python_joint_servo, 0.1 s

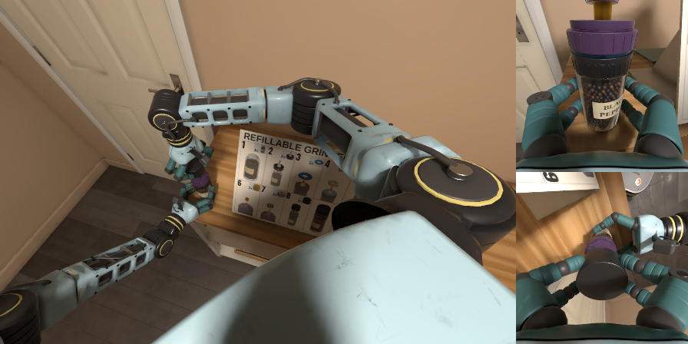R joints 73 25 -82 86 -106 89 133, 497 -76 1051, 0 0 -100, -30 95 0, 38, tips 19 -27 112, 19 27 114, -19 29 114, -19 -29 114. L joints 56 17 -120 65 78 37 83, 495 -76 929, 47 -86 -17, -88 -48 0, 49, tips 19 32 131, 19 -33 131, -19 -34 131, -19 33 131. Torso joints 869. Base. Head -35 57. Camera 112 -40 1555, 45 -31 -84, -57 -82 0
right.servo_j([1.273, 0.436, -1.437, 1.505, -1.843, 1.556, 2.319])
right.gripper.move(0.038)
right.move_thumb(0.019, -0.027, 0.112)
right.move_index(0.019, 0.027, 0.114)
right.move_middle(-0.019, 0.029, 0.114)
right.move_ring(-0.019, -0.029, 0.114)
left.servo_j([0.981, 0.289, -2.094, 1.142, 1.370, 0.644, 1.441])
left.gripper.move(0.049)
left.move_thumb(0.019, 0.032, 0.131)
left.move_index(0.019, -0.033, 0.131)
left.move_middle(-0.019, -0.034, 0.131)
left.move_ring(-0.019, 0.033, 0.131)
torso.move(0.869)
base.move(0.000, 0.000, 0.000)
head.move(-0.605, 0.992)

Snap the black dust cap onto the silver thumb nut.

right.servo_j([1.266, 0.444, -1.440, 1.515, -1.847, 1.550, 2.320])
right.gripper.move(0.023)
right.move_thumb(0.019, -0.010, 0.104)
right.move_index(0.019, -0.001, 0.095)
right.move_middle(-0.019, -0.002, 0.091)
right.move_ring(-0.019, 0.001, 0.093)
left.servo_j([0.978, 0.287, -2.096, 1.135, 1.367, 0.649, 1.449])
left.gripper.move(0.034)
left.move_thumb(0.019, 0.000, 0.120)
left.move_index(0.017, 0.017, 0.105)
left.move_middle(-0.021, 0.017, 0.105)
left.move_ring(-0.021, -0.017, 0.102)
head.move(-0.603, 0.991)
